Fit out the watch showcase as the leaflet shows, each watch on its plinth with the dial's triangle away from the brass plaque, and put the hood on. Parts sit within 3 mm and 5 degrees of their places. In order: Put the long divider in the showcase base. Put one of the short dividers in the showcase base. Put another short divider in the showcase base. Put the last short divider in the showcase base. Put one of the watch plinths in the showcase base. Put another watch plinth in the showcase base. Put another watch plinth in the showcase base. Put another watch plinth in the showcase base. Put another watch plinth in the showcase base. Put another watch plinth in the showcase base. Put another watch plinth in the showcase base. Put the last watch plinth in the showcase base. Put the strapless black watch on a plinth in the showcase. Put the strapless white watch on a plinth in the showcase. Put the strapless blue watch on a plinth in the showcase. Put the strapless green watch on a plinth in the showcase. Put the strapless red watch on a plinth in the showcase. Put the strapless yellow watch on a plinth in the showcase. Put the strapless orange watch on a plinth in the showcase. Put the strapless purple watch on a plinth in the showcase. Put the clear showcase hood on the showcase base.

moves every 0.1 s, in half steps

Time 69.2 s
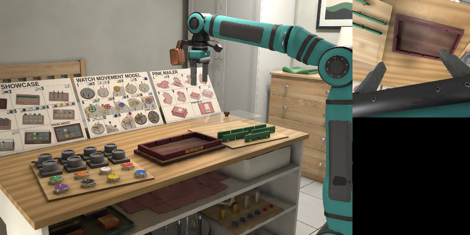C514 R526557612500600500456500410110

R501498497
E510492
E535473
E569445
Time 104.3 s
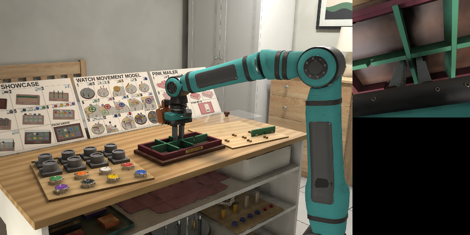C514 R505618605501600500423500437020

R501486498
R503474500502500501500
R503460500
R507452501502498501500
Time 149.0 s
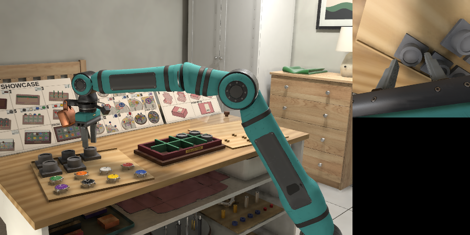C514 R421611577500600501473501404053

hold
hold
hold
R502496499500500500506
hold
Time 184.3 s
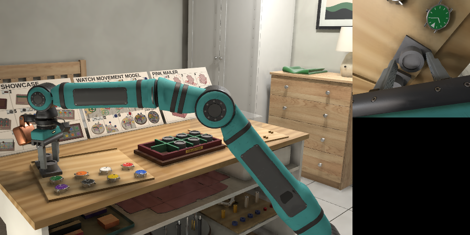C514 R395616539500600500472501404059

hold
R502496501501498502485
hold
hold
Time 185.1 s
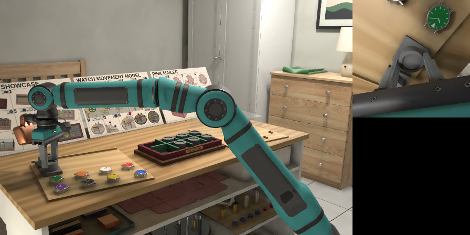C514 R396616539500600500473500404047

R504448501
R509426504
R525422514
R546438529500498500500
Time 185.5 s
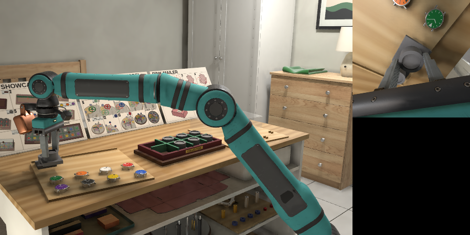C514 R397606540500600500473500404047

R576462547500496500500
R601480563500494500500
R622488575500494500500
R631494581500492500500
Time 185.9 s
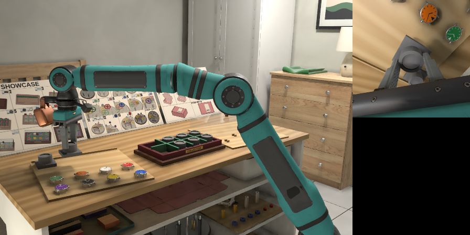C514 R413603550500600500476500403047

R637496585500492500500
R638496586500492500500
R639496587500492500500
R637496585502492500500
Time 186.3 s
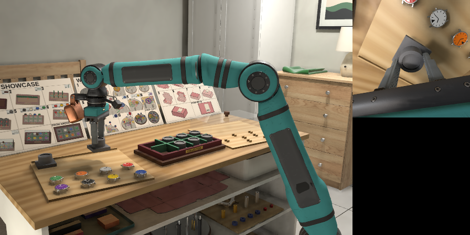C514 R435603564499600500481499402047

R638496584502492500500
R639496585502492500500
R639496585500492498500
R638498584500492498500
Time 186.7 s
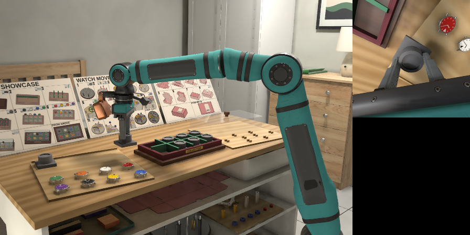C514 R457603578500600500485500401047

R632498580
R622498575502494500500
R599500561502494500500
R572506545
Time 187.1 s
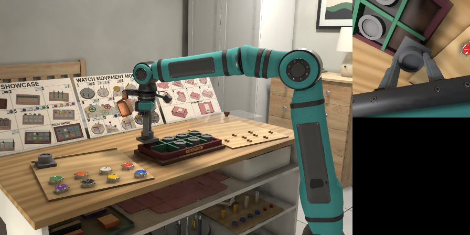C514 R476603590499600500489500401047

R544508527
R522508514
hold
hold
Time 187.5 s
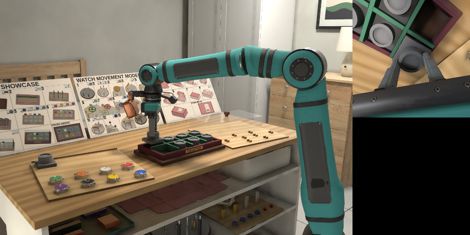C514 R480604592500600500489500401047

hold
hold
hold
hold
R500498496
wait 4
R502500498
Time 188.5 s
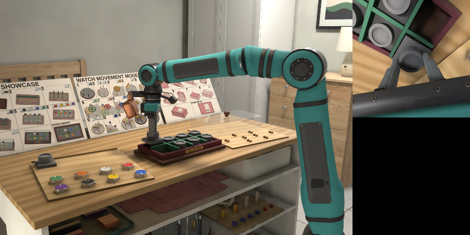C514 R480605592500600500489500401047

R502502498
R502506500
R502510500
R504514500
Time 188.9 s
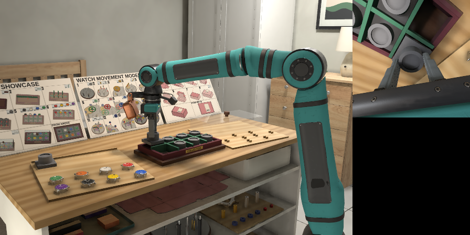C514 R480606592500600500489500401047

R506516497
R506520497
R504524498
R502528500
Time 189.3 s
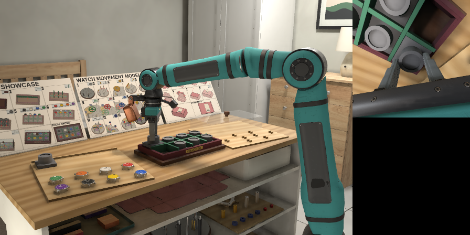C514 R480609592500600500489500401047

R500528500
R500522500
R502516500
hold
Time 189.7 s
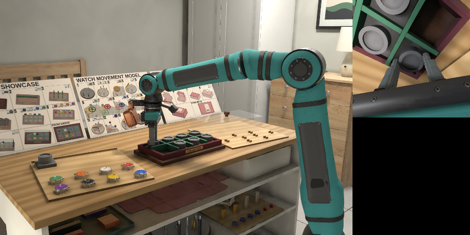C514 R480614592500600500489500401047

R502502498
hold
hold
hold
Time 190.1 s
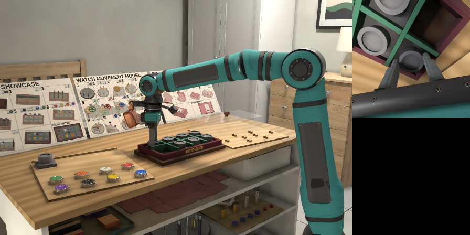C514 R480614592500600501489501401047

R502498500500500500515
R502498500500500500506
hold
hold
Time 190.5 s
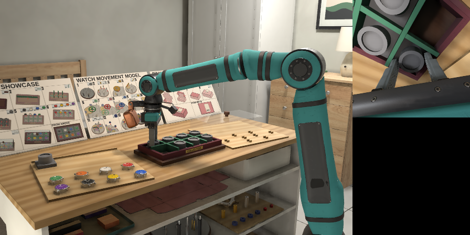C514 R480614592500600500489500401053

hold
R502488498
R500476498
R498464498
R491462495
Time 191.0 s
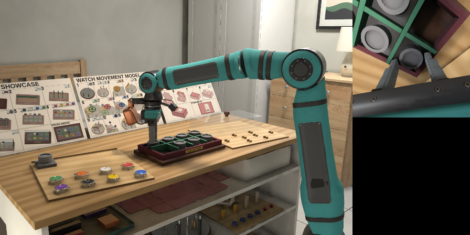C514 R480611592500600501489501401053

R470472487
R443484478500502500500
R405494464500504500500
R374498456500506500500
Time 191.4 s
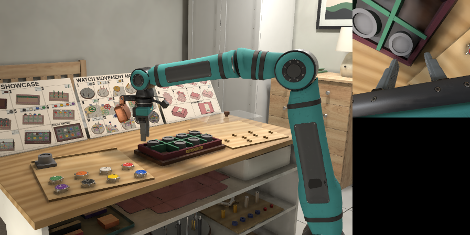C514 R470608588500600501488501401053

R354498445498508500500
R346498443498508500500
R342498441498508502500
R343498441500508502500
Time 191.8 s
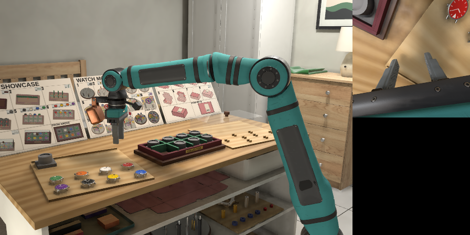C514 R444608579500600500483500401053

R342498441500508502500
R341498440500508502500
R340498440500508500500
R341498440500508502500
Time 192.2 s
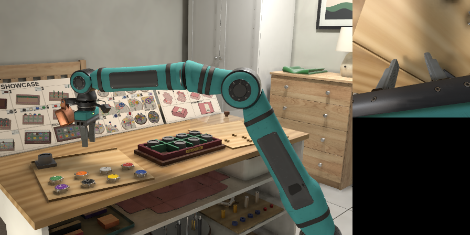C514 R418608569501600500479501402053

R343498441500508502500
R348500444498508502500
R363506450498506500500
R385512458498506500500
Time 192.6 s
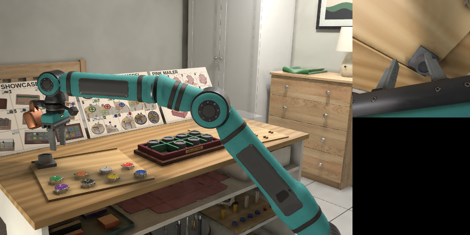C514 R394609560500600500475500403053

R420514471
R452510484
R480504495
hold
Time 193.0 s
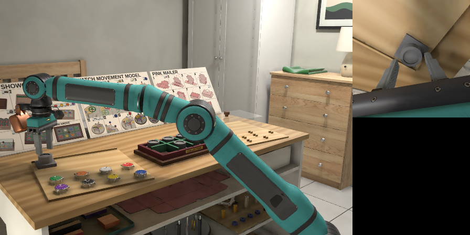C514 R385611557500600500474500404053

hold
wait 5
R505496503
hold
hold
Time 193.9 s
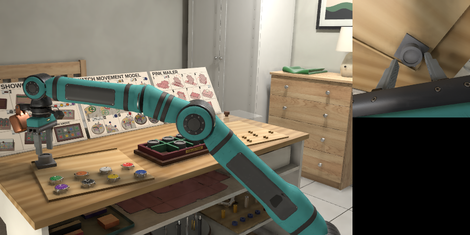C514 R385611557500600500474500404053

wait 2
R502498499500502500506
hold
R502502501
R502508501
